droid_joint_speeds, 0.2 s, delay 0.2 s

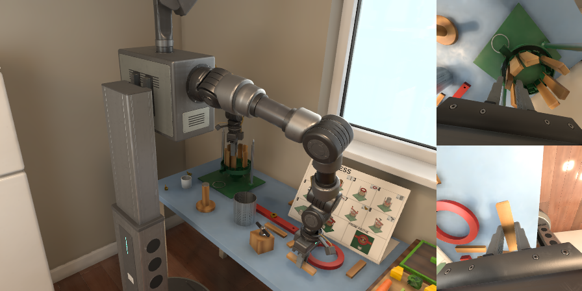R joints 39 82 -109 96 -19 -4 4, 193 -561 839, 0 14 -99, -100 -6 -1, 23. L joints 85 5 -122 88 -58 -4 111, 489 71 950, 1 0 -100, 88 47 0, 27. Torso joints 925. Base. Camera -642 -1034 1667, 62 67 -40, 74 -68 1

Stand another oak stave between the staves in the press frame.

[0.21, -0.10, 0.24, 0.35, -0.31, 0.16, 0.39, 1.00, 0.27, 0.10, -0.01, 0.33, 0.20, 0.09, -0.66, 0.76, 0.006, 0.000, 0.000, 0.00]
